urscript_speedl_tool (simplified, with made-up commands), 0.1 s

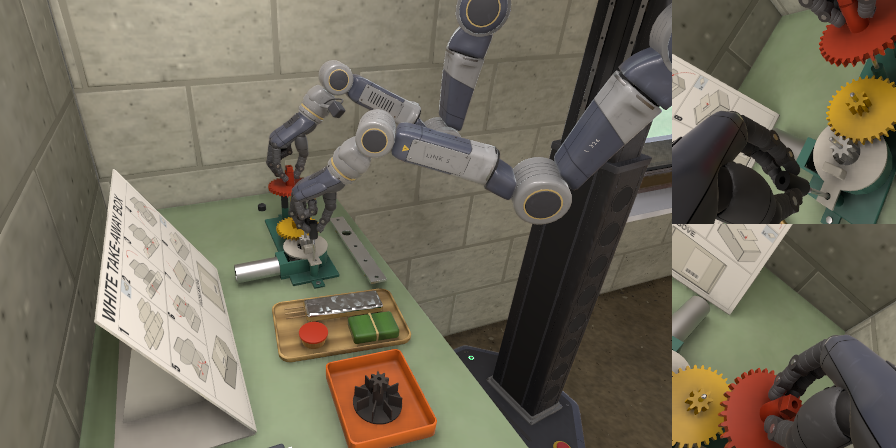R -104 437 962, 0 100 1, -96 0 -29, 12, tips 15 32 124, 23 58 125, 6 60 125, -10 43 56, -22 42 51. L -41 470 789, -2 100 -3, 97 2 -25, 8, tips 15 -35 124, 24 -59 125, 6 -58 125, -10 -42 56, -22 -42 51. Base. Camera 601, 0 51 86, 100 -1 0

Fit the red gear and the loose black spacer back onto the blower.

right: speedl(in_tool([0.004, -0.002, 0.027, -0.02, -0.01, 0.10]), a=5)
right: rq_move(255)
right: set_thumb([0.000, 0.000, 0.000])
right: set_index([0.000, 0.000, 0.000])
right: set_middle([0.000, 0.000, 0.000])
right: set_ring([0.000, 0.000, 0.000])
right: set_little([0.000, 0.000, 0.000])
left: speedl(in_tool([-0.001, 0.000, 0.021, 0.00, 0.00, 0.00]), a=5)
left: rq_move(255)
left: set_thumb([0.000, 0.000, 0.000])
left: set_index([0.000, 0.000, 0.000])
left: set_middle([0.000, 0.000, 0.000])
left: set_ring([0.000, 0.000, 0.000])
left: set_little([0.000, 0.000, 0.000])
set_base([0.000, 0.000, 0.00])
